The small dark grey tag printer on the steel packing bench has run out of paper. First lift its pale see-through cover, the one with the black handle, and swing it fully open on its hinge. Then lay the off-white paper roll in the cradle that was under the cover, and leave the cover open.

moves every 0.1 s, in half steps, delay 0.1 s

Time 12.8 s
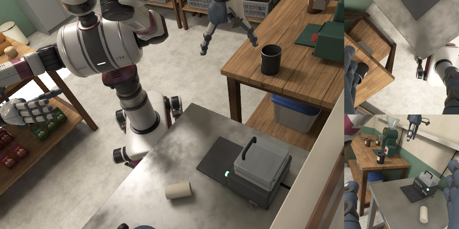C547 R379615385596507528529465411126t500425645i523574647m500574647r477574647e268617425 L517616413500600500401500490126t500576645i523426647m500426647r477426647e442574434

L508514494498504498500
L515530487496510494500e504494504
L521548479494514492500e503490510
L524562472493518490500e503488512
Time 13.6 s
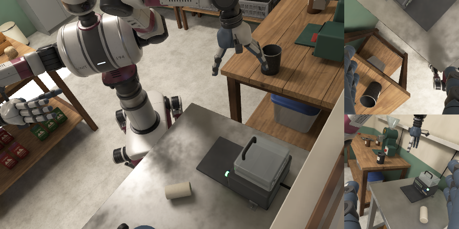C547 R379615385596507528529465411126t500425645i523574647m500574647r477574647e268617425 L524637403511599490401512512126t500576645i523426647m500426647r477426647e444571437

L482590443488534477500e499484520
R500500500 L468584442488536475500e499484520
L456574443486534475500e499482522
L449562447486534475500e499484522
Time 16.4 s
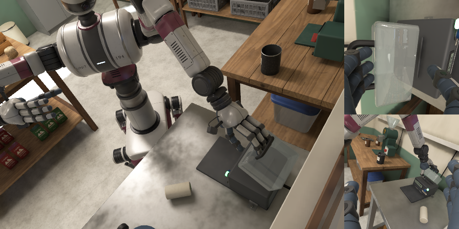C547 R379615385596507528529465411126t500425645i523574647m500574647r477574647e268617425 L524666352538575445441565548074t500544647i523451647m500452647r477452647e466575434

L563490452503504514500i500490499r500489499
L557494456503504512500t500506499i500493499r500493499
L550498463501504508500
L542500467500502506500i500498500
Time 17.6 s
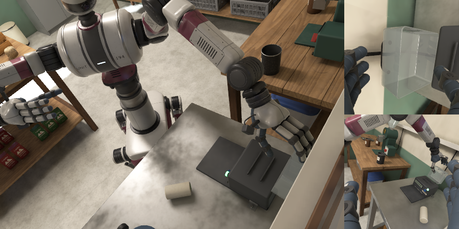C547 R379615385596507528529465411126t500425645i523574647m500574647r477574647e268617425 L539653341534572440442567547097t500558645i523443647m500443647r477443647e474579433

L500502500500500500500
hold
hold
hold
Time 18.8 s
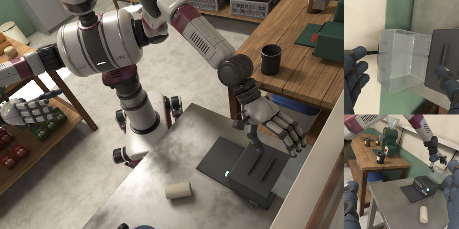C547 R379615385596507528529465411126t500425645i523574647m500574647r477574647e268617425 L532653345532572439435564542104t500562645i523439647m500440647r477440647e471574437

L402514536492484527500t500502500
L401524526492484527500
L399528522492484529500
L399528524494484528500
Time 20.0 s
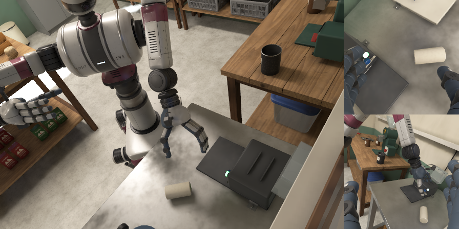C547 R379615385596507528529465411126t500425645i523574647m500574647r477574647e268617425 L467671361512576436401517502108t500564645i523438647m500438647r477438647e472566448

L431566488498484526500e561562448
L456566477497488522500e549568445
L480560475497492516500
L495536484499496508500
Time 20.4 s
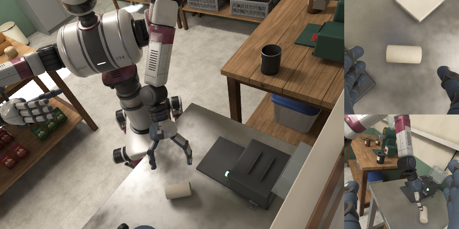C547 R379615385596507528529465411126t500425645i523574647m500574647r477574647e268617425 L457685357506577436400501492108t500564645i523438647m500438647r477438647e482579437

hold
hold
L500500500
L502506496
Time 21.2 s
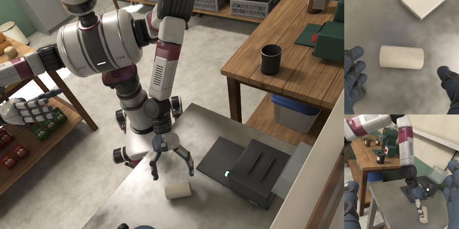C547 R379615385596507528529465411126t500425645i523574647m500574647r477574647e268617425 L457696352505577436400500492108t500564645i523438647m500438647r477438647e484589429

L502550472
L501538478
L501528482
L501522486
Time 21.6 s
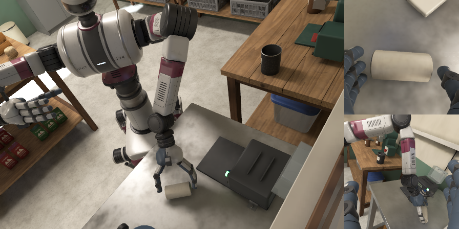C547 R379615385596507528529465411126t500425645i523574647m500574647r477574647e268617425 L457705346505577436400500492108t500564645i523438647m500438647r477438647e483598424

L501510492
hold
hold
L500500500
hold
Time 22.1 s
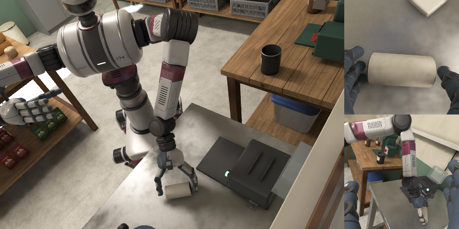C547 R379615385596507528529465411126t500425645i523574647m500574647r477574647e268617425 L457706345505577436400500492108t500564645i523438647m500438647r477438647e483599423

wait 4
Lt500490500i500508500m500508500r500508500
Lt500487500i500512500m500512500r500512500
Lt500488500i500512500m500512500r500512500
Li500512500m500512500r500512500
Lt500502500i500505500m500501500r500499500
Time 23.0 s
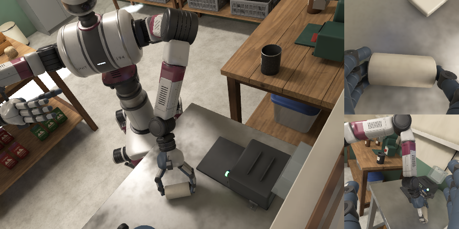C547 R379615385596507528529465411126t500425645i523574647m500574647r477574647e268617425 L458706345505577436400500492087t500554645i523450647m500450646r477450647e483599423

Lt500504500i500499500r500499500
Lt500498501i500499500m500501500r500501500
Lt500492501i500501500m500505500r500505500
L500488500t500488501i500508500m500509500r500509500
L504466502t500489500i500509500m500509500
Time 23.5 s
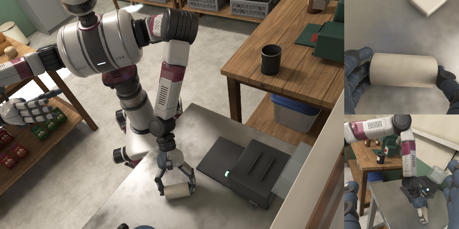C547 R379615385596507528529465411126t500425645i523574647m500574647r477574647e268617425 L457706345505577436400500492087t500555646i523450647m500451646r477451647e483598423

L514440503500494500500m500509500r500509500
L530422506502484502500r500508500
L549418509504474502500
L567422510506468502500i500506500r500507500
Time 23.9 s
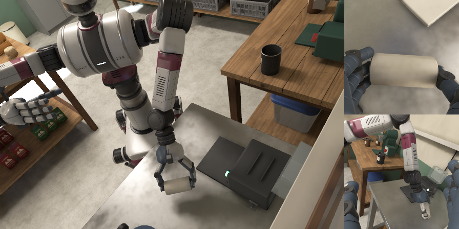C547 R379615385596507528529465411126t500425645i523574647m500574647r477574647e268617425 L462692346509577437401499484086t500555645i523452647m500452647r477452647e478585430

L579432511506466500500
L589442512504466500500
L593450514502464500500
L597456512500464500500
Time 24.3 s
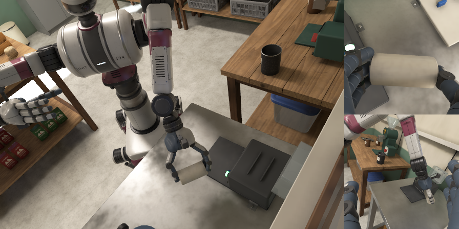C547 R379615385596507528529465411126t500425645i523574647m500574647r477574647e268617425 L480679349524579443408499460086t500555645i523452647m500452647r477452647e473575437

L599462510500464498500
L601468508500466496500
L600476504500466496500
L598480502498466496500
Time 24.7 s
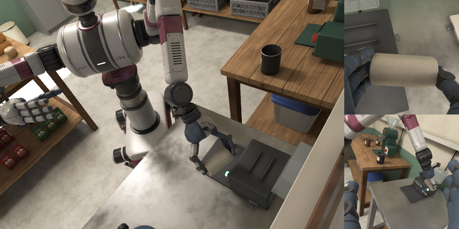C547 R379615385596507528529465411126t500425645i523574647m500574647r477574647e268617425 L501671351538579451421500438086t500555645i523452647m500452647r477452647e481575440

L588488500498470496500
L572496499496478496500
L546502497498486498500
L520502499
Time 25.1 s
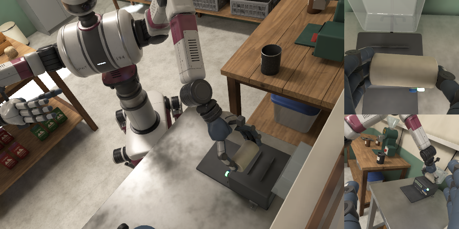C547 R379615385596507528529465411126t500425645i523574647m500574647r477574647e268617425 L519669351548577458435500424086t500555645i523452647m500452647r477452647e485579439

hold
L498498500498500498500
L498498500
hold
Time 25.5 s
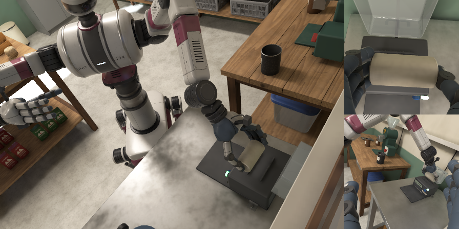C547 R379615385596507528529465411126t500425645i523574647m500574647r477574647e268617425 L520670351549577459436500423086t500555645i523452647m500452647r477452647e485579439

hold
L522514499500498500500
L540530495
L540538495
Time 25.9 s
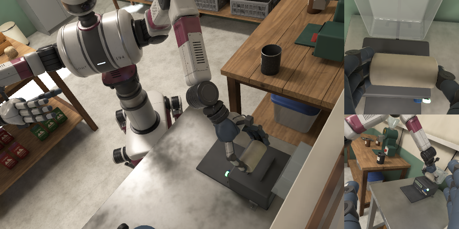C547 R379615385596507528529465411126t500425645i523574647m500574647r477574647e268617425 L524672350550577459437500423086t500555645i523452647m500452647r477452647e487581438

L528534498
L516528501
L508522501
L504518500
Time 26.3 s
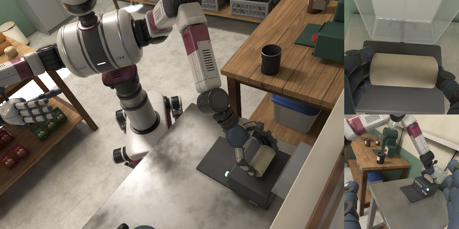C547 R379615385596507528529465411126t500425645i523574647m500574647r477574647e268617425 L529679350550577459437500423086t500555645i523452647m500452647r477452647e489585435

L500514498e491506489
hold
L498502502500498500500
hold
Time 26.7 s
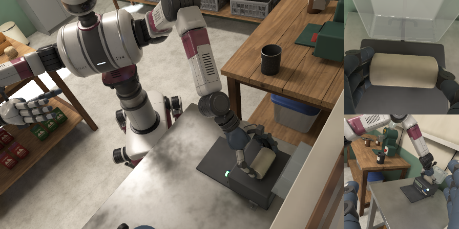C547 R379615385596507528529465411126t500425645i523574647m500574647r477574647e268617425 L529681350550577459437500422086t500555645i523452647m500452647r477452647e487586434

hold
L500500500t500492501i500505500m500506500r500505500
Lt500497500i500502500m500502500r500502500
L500498500t500501500i500499500m500499500r500499500
L498496502t500502500i500498500m500498500r500498500
L492490506t500503500i500496500m500496500r500496500
L489480511t500504500i500495500m500496500r500496500
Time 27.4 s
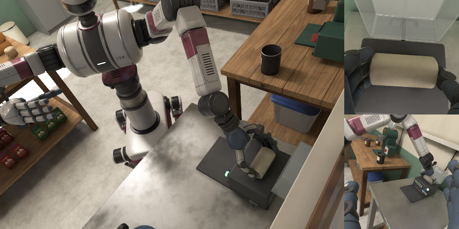C547 R379615385596507528529465411126t500425645i523574647m500574647r477574647e268617425 L528680350550577460437500422090t500557645i523451647m500450647r477450647e487585434

L481470515t500509500i500487500m500487500r500487500
L471462522t500510501i500484500m500484500r500484500
L458450533i500486500r500488500
L449440541t500506500r500493500
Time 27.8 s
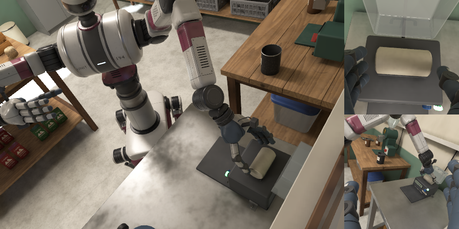C547 R379615385596507528529465411126t500425645i523574647m500574647r477574647e268617425 L523673354550576459437500422112t500566645i523437647m500436647r477436647e484577440

L443438546
L443442546r500499500
L450454539t500501500e471458544
L458464531
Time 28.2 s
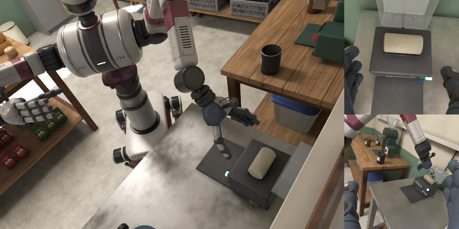C547 R379615385596507528529465411126t500425645i523574647m500574647r477574647e268617425 L512661364550576459437499422120t500570645i523431647m500433647r477432647e478566451

L475480518
L492494506
hold
hold
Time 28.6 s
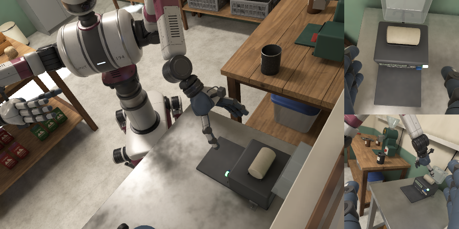C547 R379615385596507528529465411126t500425645i523574647m500574647r477574647e268617425 L508657367550577459437500422120t500570645i523431647m500433647r477432647e476564454

hold
hold
hold
hold
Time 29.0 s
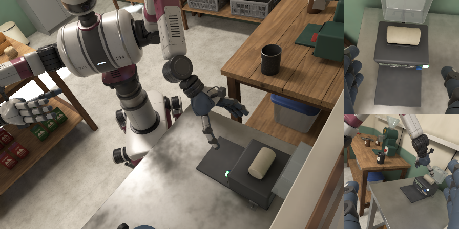C547 R379615385596507528529465411126t500425645i523574647m500574647r477574647e268617425 L508657367550577459437500422120t500570645i523431647m500433647r477432647e476564454

hold
hold
hold
hold
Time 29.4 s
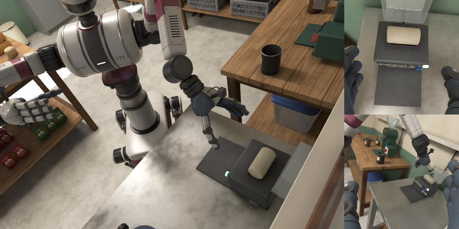C547 R379615385596507528529465411126t500425645i523574647m500574647r477574647e268617425 L508657367550577459437500422120t500570645i523431647m500433647r477432647e476564454

hold
hold
hold
hold
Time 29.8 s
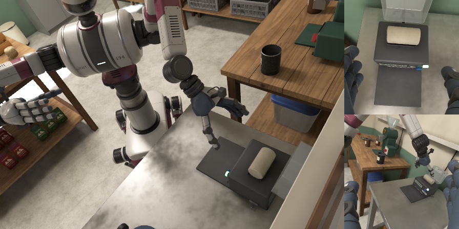C547 R379615385596507528529465411126t500425645i523574647m500574647r477574647e268617425 L508657367550577459437500422120t500570645i523431647m500433647r477432647e476564454

done
